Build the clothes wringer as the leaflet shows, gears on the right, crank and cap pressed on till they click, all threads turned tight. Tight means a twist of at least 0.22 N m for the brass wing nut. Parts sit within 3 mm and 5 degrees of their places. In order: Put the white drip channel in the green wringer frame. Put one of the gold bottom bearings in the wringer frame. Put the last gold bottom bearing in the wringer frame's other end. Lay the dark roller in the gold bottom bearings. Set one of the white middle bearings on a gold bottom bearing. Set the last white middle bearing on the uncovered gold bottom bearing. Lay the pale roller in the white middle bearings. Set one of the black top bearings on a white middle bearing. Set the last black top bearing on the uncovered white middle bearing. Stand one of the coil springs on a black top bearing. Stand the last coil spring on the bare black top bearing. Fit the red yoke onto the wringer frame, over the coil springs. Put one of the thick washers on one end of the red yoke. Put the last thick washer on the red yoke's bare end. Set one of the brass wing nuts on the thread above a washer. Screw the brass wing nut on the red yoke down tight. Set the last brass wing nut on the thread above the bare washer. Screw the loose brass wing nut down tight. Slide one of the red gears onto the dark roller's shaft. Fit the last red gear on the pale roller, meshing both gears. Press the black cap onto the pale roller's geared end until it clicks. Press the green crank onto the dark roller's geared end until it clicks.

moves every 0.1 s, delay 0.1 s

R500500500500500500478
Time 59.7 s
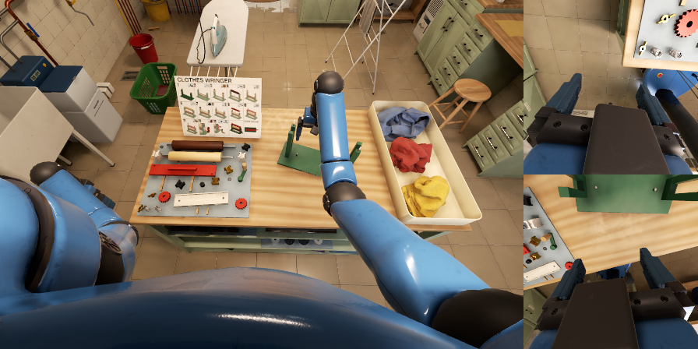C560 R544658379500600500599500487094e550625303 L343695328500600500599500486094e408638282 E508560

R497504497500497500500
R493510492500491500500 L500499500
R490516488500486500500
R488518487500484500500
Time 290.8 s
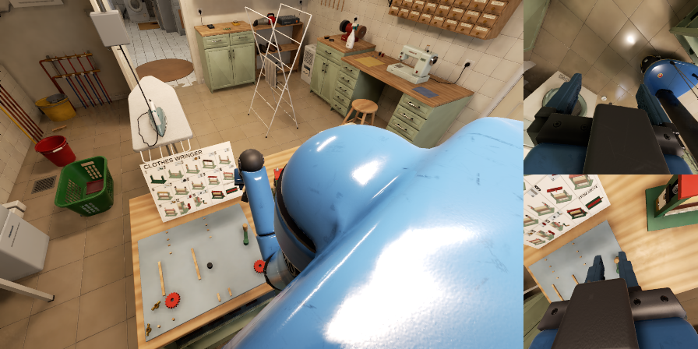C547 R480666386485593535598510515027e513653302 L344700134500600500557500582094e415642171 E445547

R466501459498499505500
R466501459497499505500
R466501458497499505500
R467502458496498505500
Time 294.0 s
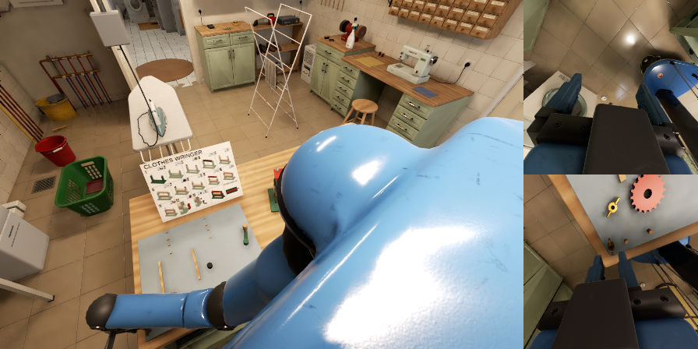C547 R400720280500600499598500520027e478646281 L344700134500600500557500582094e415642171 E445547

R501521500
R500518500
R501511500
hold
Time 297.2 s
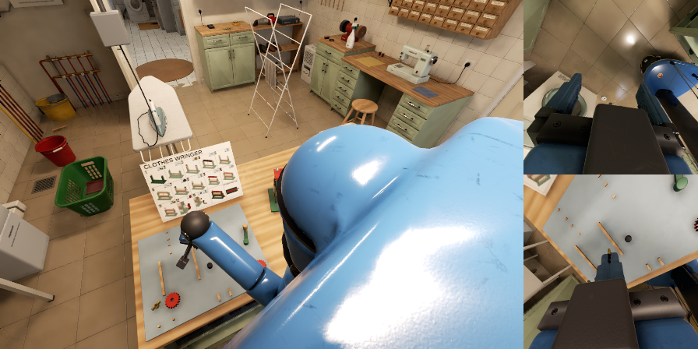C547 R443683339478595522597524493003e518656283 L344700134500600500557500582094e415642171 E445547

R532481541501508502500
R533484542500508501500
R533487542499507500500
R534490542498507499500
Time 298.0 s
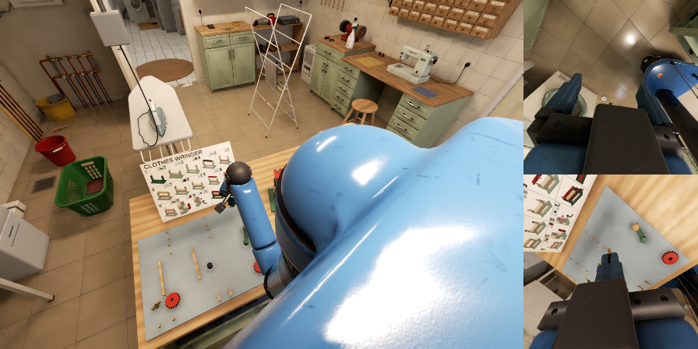C547 R472672375481596523592525471003e512654298 L344700134500600500557500582094e415642171 E445547

R535500541494507496500
R535499541494507496500
R535500541494508497500
R535500541494508497500
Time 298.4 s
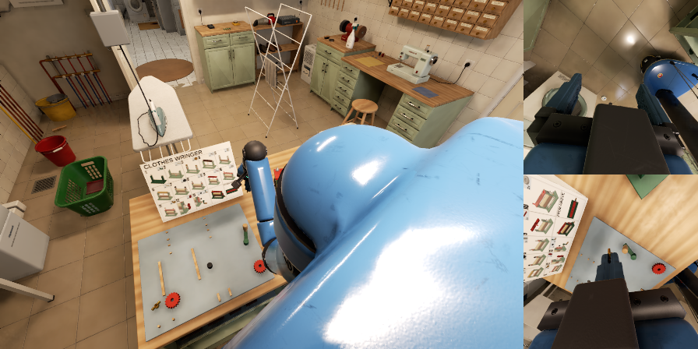C547 R487672394488598516589517458003e512649315 L344700134500600500557500582094e415642171 E445547

R535499541495507496500
R535499541495507496500
R534500540494508497500
R533499539494508497500
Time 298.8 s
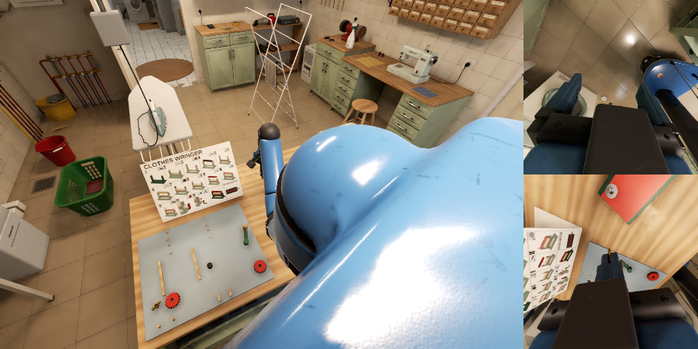C547 R503672412494600507584509447003e514640333 L344700134500600500557500582094e415642171 E445547

R529499534496506497500
R523499527497504497500
R512499515499503498500
R503499504
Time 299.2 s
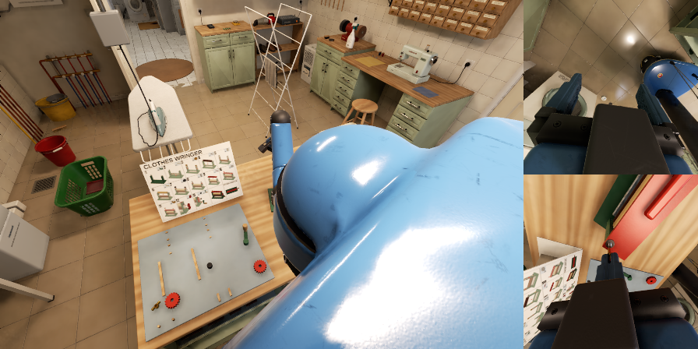C547 R515672427499600499579500439003e518626348 L344700134500600500557500582094e415642170 E445547

hold
hold
hold
hold
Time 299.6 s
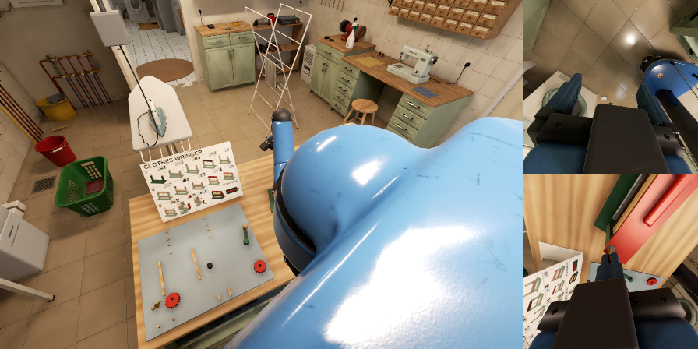C547 R516672428499600500578500438003e518626350 L344700134500600500557500582094e415642171 E445547

R500500501
R500500501
hold
hold
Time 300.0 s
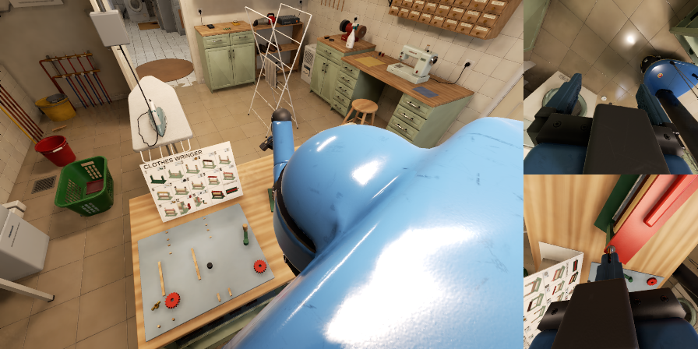C547 R516672428499600500578500438003e518625349 L344700134500600500557500582094e415642171 E445547

R500505499
R500511499
R500511499
R500508500
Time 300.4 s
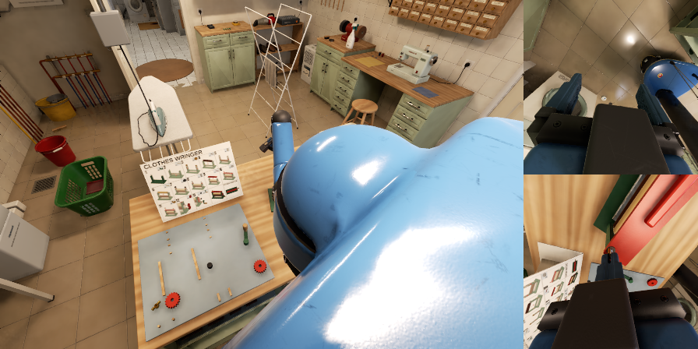C547 R516674428499600500578500438003e518626349 L344700134500600500557500582094e415642171 E445547

R500505500
hold
hold
hold
hold
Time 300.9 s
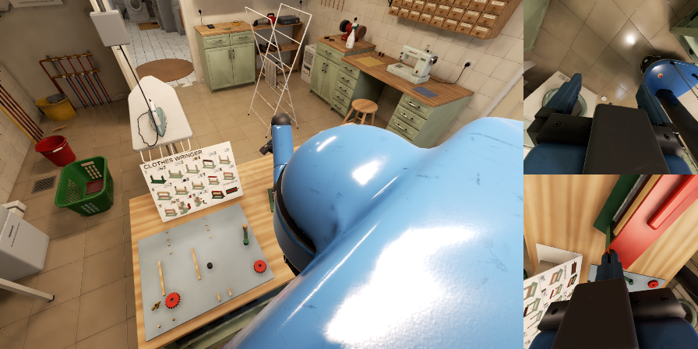C547 R516677428499600500578500438003e518626349 L344700134500600500557500582094e415642171 E445547

R500499499
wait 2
R500501499
R500502499
R500503499
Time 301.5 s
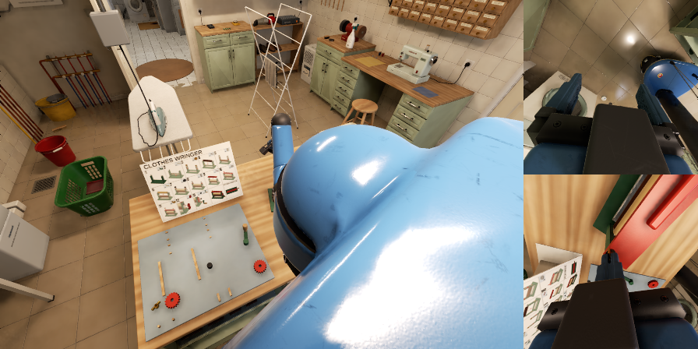C547 R516677428500600500578500438003e518626349 L344700134500600500557500582094e415642171 E445547

R500504499499504500500
R500502499499523500500
R500501498499543500500
R500501498499551500500
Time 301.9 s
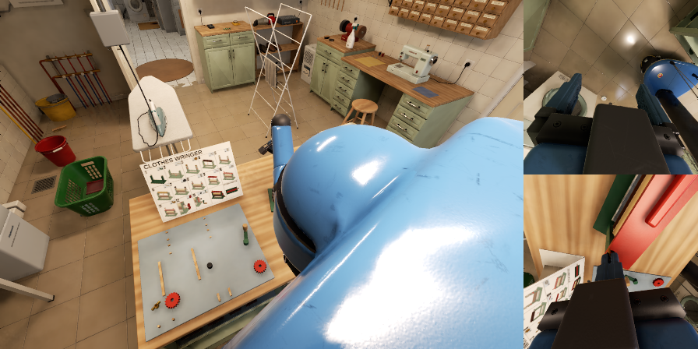C547 R516678428500600500568500427003e518626349 L344700134500600500557500582094e415642171 E445547

R500501498499553500500
R500501498499553500500
R500501498500549500500
R500501498500531500500
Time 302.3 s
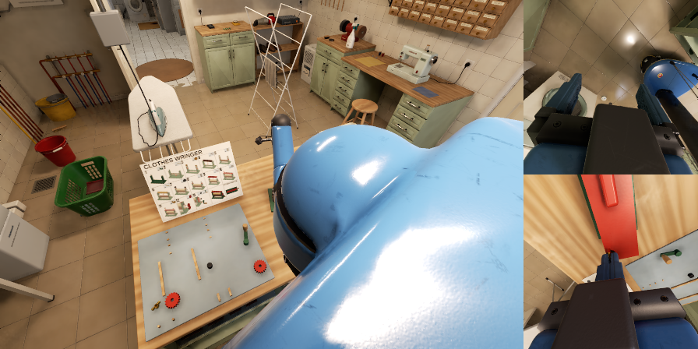C547 R516678428500600500495500400003e518626349 L344700134500600500557500582094e415642171 E445547

hold
hold
hold
R500501498499501500537
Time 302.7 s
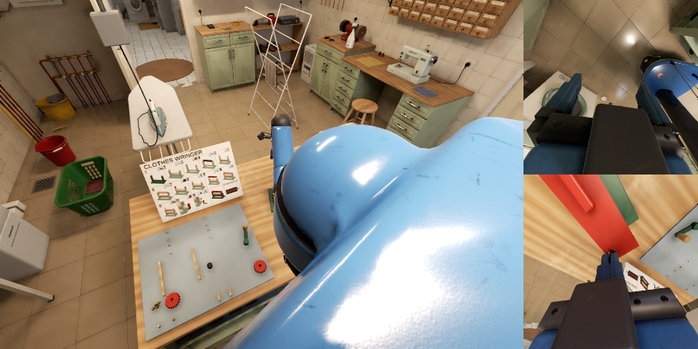C547 R516678428500600500469500405003e518627348 L344700134500600500557500582094e415642171 E445547

hold
hold
hold
hold
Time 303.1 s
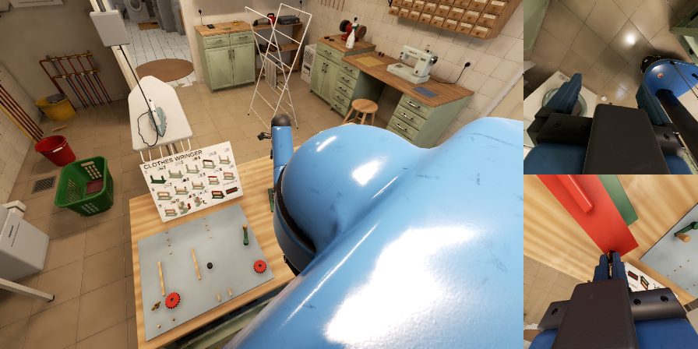C547 R516678428500600500468500405016e518627348 L344700134500600500557500582094e415642171 E445547

hold
hold
hold
R501499502
R501498506
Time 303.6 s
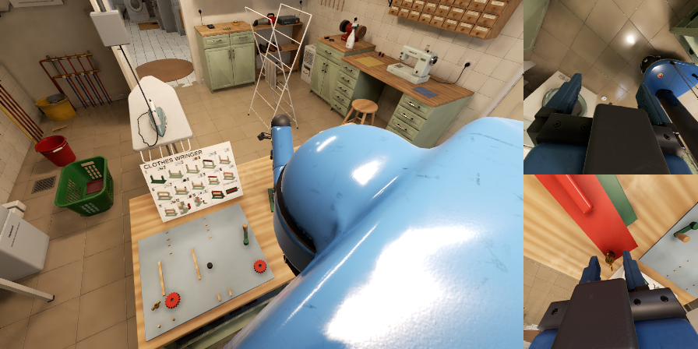C547 R516678428500600500468499405040e518627348 L344700134500600500557500582094e415642171 E445547

R496498508500498500500
R487499507500494500500
R484500509500492500500
R489499514500492500500
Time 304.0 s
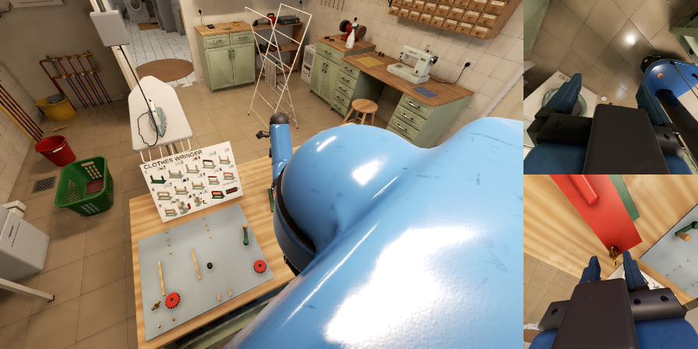C547 R514678431500600499472499404040e517623351 L344700134500600500557500582094e415642171 E445547

R495499517501492500500
R501500517501492501500
R508500514500491501500
R514499508500491500500
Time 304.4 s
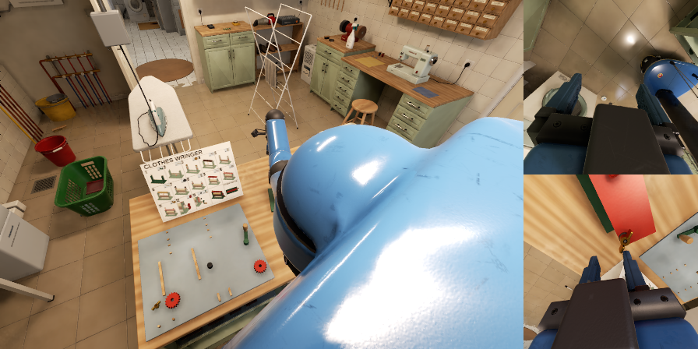C547 R511678437499600499485499401041e516614358 L344700134500600500557500582094e415642171 E445547

R517499503501492500500
R519500501501492500500
R519500497500492500500
R516499493500491500500
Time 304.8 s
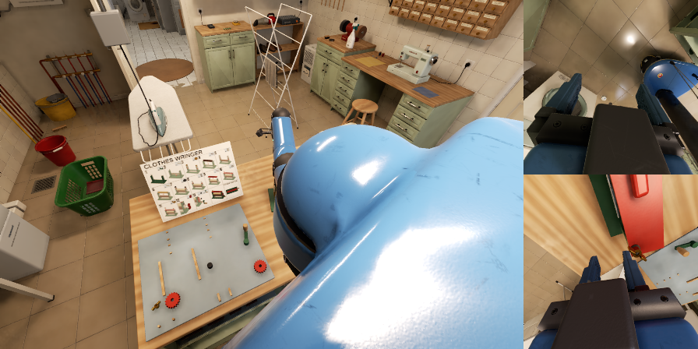C547 R518678439499600500498500400040e519611360 L344700134500600500557500582094e415642171 E445547

R511500488500491500500
R505501483500492499500
R497501482500492499500
R489501484499491500500
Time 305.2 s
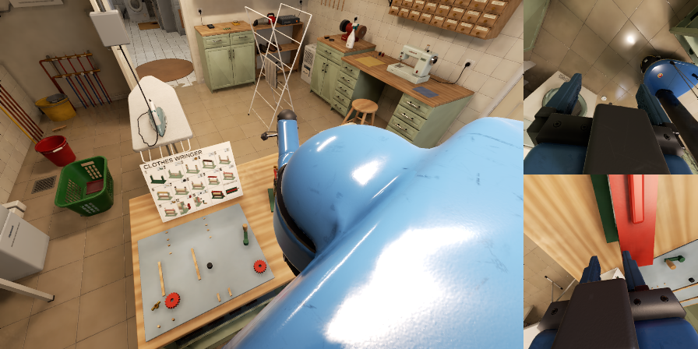C547 R522677435499600500511500401040e521619354 L344699134500600500557500582094e415642170 E445547

R483500488499491500500
R479500492500492500500
R478500495500492500500
R477500497499492500500
